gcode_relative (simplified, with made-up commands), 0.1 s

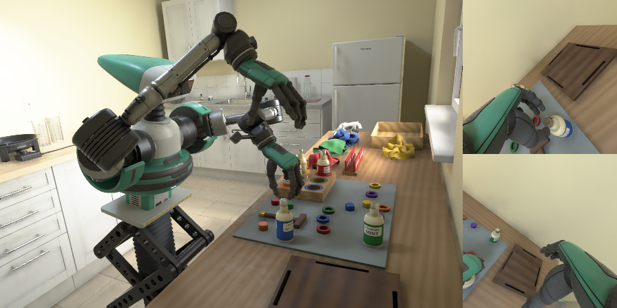R 534 -141 380, -1 0 -100, 100 0 -1, 96, tips 15 -12 123, 21 106 124, 4 106 125, -13 107 122, -28 104 102. L 500 -11 155, 0 0 -100, -99 17 0, 30, tips 15 -24 124, 24 -70 126, 7 -69 125, -10 -40 66, -21 -39 59. Base. Camera 789 -793 509, -48 84 -27, 88 47 -8

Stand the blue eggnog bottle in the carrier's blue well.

T2 G91 G1 X0.0 Y-0.2 Z-8.3 A0.0 B0.0 C0.0 S30.9
